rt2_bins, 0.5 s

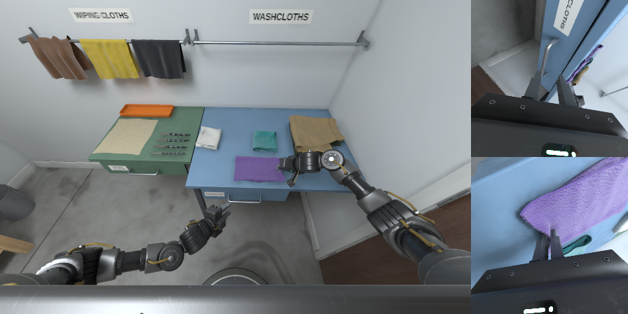R 621 -220 820, 47 31 -83, 4 93 37, 7. L 427 34 782, 70 -52 -49, 57 -1 82, 31. Base. Head 0 50. Camera 126 0 1504, 64 0 -77, 0 -100 0

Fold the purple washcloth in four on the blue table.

0 129 157 170 108 117 125 240 128 128 128 128 128 128 183 128 128 128 128 128
